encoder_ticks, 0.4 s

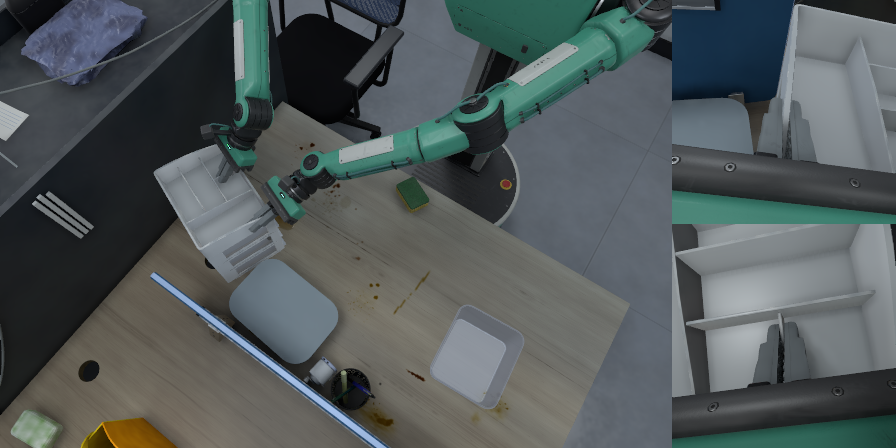R joints 97 46 -122 85 -125 49 81, 766 -400 250, 57 -22 -79, -36 -93 0, 3. L joints 81 -21 -125 37 -160 32 105, 829 -245 259, 87 -34 -36, -36 -93 0, 4. Torso joints 749. Camera 1065 191 1311, -31 -24 -92, -57 82 -2
3147,2575,664,3012,630,2609,2969,3,2971,1814,625,2467,226,2407,3243,4,749

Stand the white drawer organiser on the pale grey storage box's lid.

3223,2591,676,3045,688,2660,2916,0,3071,1847,635,2570,299,2440,3223,0,750
